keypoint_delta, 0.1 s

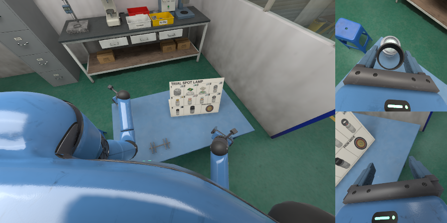R 356 689 258, 50 64 58, 75 0 -66, 94. L -386 688 551, -52 69 50, 69 0 72, 72. Base. Camera 849, 0 85 53, 100 0 0

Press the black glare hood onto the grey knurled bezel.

R500500500 L491501508493501493507501507 B500500500
